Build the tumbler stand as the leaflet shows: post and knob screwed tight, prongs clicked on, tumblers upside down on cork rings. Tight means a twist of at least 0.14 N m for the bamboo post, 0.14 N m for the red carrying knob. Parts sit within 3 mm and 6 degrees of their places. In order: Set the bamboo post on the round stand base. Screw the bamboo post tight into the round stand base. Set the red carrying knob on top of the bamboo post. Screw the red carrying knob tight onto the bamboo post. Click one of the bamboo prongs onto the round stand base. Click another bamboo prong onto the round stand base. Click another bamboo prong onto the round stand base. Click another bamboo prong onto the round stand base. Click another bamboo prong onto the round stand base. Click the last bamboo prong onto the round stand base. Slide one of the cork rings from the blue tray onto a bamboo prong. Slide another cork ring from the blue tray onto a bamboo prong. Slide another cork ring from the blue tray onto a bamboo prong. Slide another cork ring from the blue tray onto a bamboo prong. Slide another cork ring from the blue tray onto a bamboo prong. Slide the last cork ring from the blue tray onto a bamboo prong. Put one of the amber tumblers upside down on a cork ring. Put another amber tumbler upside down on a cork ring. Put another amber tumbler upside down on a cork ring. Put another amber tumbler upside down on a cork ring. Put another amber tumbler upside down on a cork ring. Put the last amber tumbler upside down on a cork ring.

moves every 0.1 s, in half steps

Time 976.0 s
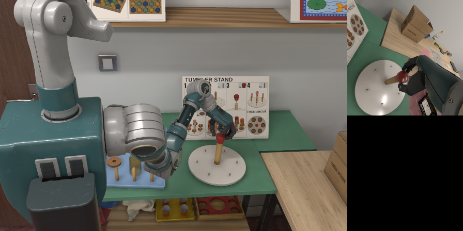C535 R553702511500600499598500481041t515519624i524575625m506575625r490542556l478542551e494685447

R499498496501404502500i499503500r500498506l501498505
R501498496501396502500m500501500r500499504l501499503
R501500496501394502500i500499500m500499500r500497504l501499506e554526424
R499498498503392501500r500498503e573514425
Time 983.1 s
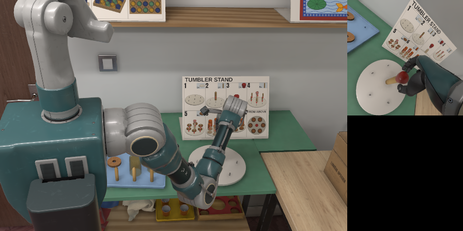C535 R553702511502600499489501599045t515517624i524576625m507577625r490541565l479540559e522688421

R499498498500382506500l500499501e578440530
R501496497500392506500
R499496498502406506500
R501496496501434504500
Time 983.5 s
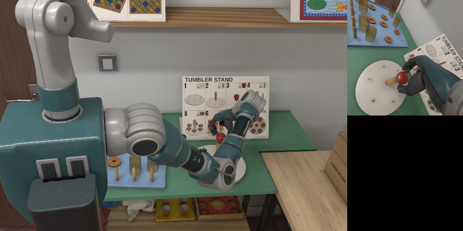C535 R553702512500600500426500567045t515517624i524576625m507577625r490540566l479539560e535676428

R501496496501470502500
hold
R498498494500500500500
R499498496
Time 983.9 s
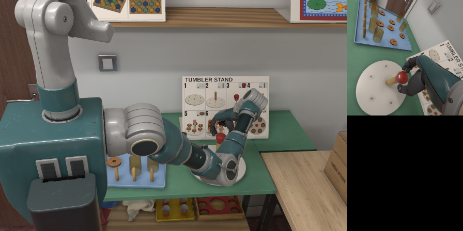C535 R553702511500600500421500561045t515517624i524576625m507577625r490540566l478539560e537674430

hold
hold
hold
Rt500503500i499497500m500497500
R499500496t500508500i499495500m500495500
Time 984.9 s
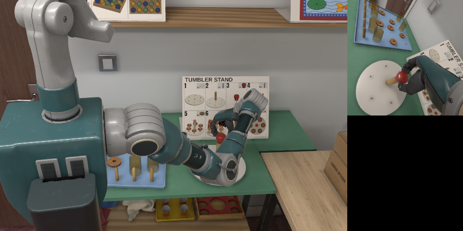C535 R553702512500600500422500562034t515522624i524571625m507570626r490540566l478539560e537674430

R499500496499556498500t502527493i499489498m499490496l501500497
R496498495499582498500t503527492i498488497m500489496r500500497l501501497e459550461
R497498497501600497500i498487497r500500497l501501497
R497500497501608497500t504526492i498486497m500487496r500500497e433554473
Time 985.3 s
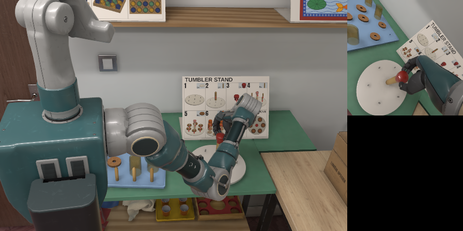C535 R554702511500600500464500593030t514525624i524570625m506570625r490540562l479540556e529683422

R497500497499610496500r500500497l500500498
R496500499499610496500r500500497l500500498
R496500499499608496500e421530522
R497500499499608498500t504524493i498488497m500489497r500501497l500501498
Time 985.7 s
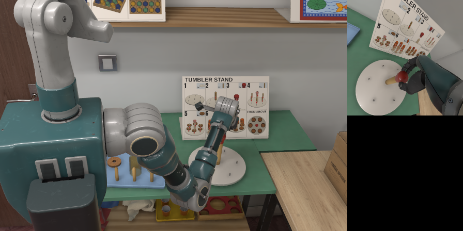C535 R554702511500600500540500592030t514525624i524570625m506570625r490540559l479540553e514692422

R497500499499610498500t503523493m500490496l500501498
R496500499499610496500t503521494i498489497m500490497
R496500499497610497500m500491497r500501499l500501499
R497500499497610497500t503520494
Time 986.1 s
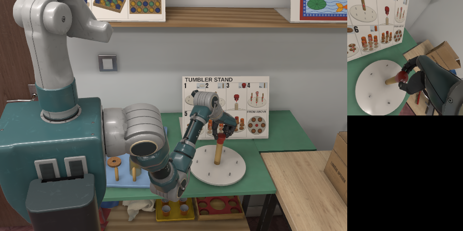C535 R553702511499600500593501538030t515524624i524570625m506569625r490541557l478541552e499692434

R497500499497610497500r499501499
R498498501497608497500r499501499
R498498501497606497500t503523494r499502499
R497498499499594498500t504525493i498488497m500490496
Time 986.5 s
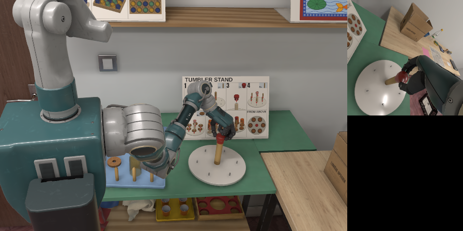C535 R553703511499600500593501463030t514524624i524570625m506569625r490542556l478542551e491683451

R497498499499576498500r500501500
R497498499497544499500m500489496
hold
hold
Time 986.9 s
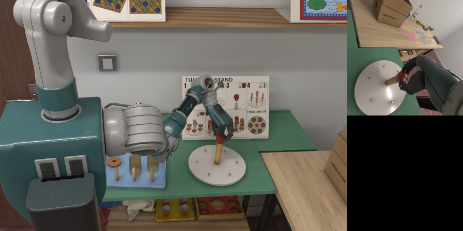C535 R553703511500600500574500433030t514525624i523570625m506570625r490543556l478542551e491676459

R499498498500500500500
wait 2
Rt502512497i499494498m500495498
R499496498t501500500i500499500m500499500
Rt500499500i500501500m500501500
R499496498500496500500t500499500i500502500m500501500
R499496496500470500500t500499500i500502500m500502500e507520478
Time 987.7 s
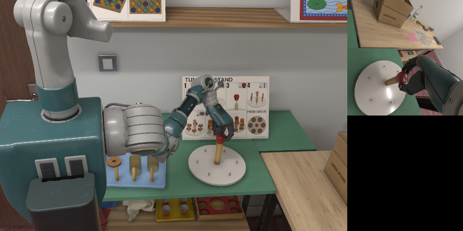C535 R553702511500600500576500435035t514522624i524572625m506572626r490543556l478542551e491676459

R497498497500440500500t501498500i500503500m500503500
R498500494501410502500t501494500i500504500m500506500r500498503l501498502
R496500495501392502500t501494500m500504500r500499503l500499503
R498498494501384502500t501496500r500498506l501498505e529552413
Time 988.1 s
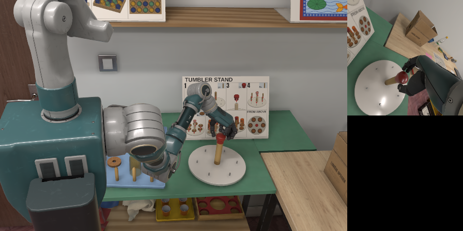C535 R553702511500600499600500495045t515517624i524576625m506577626r490542559l478541553e492686446

R499498496501384502500r500500504l500499504
R499498498501382502500r500499503
R499500498501382502500r500500502l500500502e570516427
R499500496501382504500r500500502
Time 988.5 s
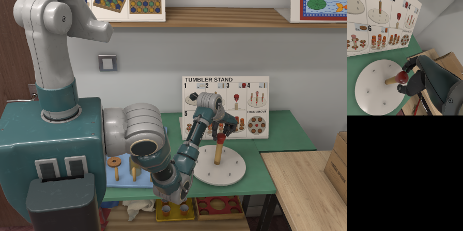C535 R553702511501600499571500571045t515516624i524576625m506577626r490541563l478540557e503693429

R501498496501382504500t500501500r500500502l501500502
R499498498501382504500r500500502
R499498498501384504500
R499498498502384506500l500500501
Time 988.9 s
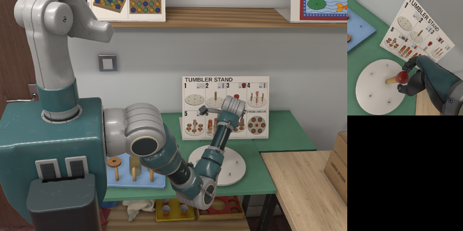C535 R553702511502600499495501600045t515517624i524576625m506577626r490541565l479539559e521689421

R501496497502386506500r500499501e578444521
R501496496502398506500
R499496496501418504500
R499498496499452503500
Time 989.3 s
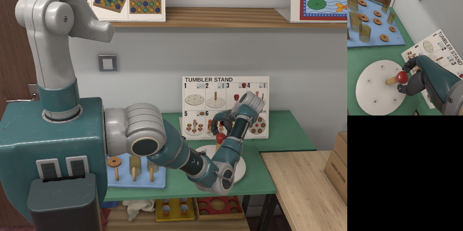C535 R553702511501600501435500576045t515517624i524576625m506577626r490540566l478539560e534678426

hold
R499498496501498502500
hold
hold
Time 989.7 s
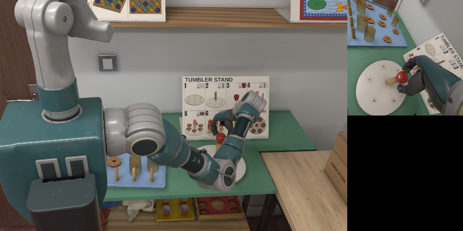C535 R554702511500600500432500574045t515517624i524576625m506577626r490540566l478539560e535677427

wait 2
R497498497t500505500i500495500m500494500
R496500495t500510500
Rt500505500m500494500
Rt500504500i500495500m500494500
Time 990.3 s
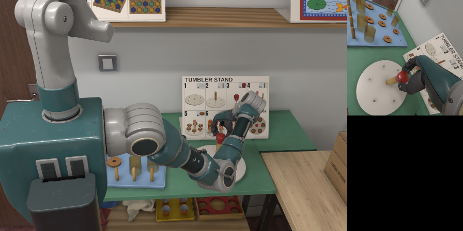C535 R553702511500600501432500574034t515522624i524572625m506571626r490540566l478539560e535677427

Rt500498500m500499500
R499498498500506500500t500504499i500499500m500497499
R499500496500530500500t501515497i499495499m500493497r500500498l501500498
R499500496499560498500t502525493i499491497m500489495r500500497
R496500495499590498500t502519495i499492498m500491497l501500497e449548469
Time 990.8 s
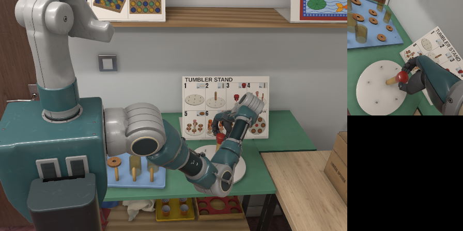C535 R554702511500600500449500586031t515524624i524571625m506570625r490540564l479539558e532680424

R497498497499610498500t502520494i499490497m500489496r500500497
R497498497499618498500t503522493i498489497m499488496r500500497l501500498e422550489
R497498497499618496500t503525492i498488497m499486495l500500498
R497498497499618496500r500500497l500500498
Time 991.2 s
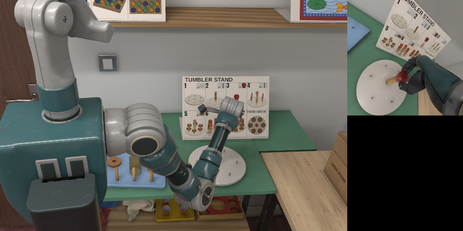C535 R553702511499600500526500596030t515525624i524571625m506570625r490540561l479540556e517691421

R497498499499620496500l500500498e413518548
R497498499499620496500r500501497l500501498
R497498499499620496500
R497498499499618496500r500501498l500501498
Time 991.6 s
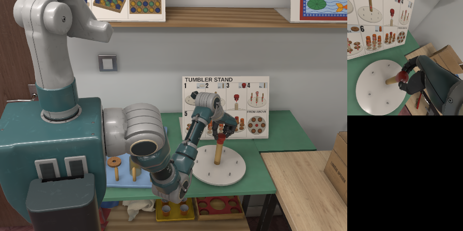C535 R553702511499600500590501544030t515525624i524571625m506570625r490541558l478540553e500692432

R497498499497618497500
R499498498497620497500
R499498498497618497500m500487496r499501499l500501499e485436595
R499496496497602497500
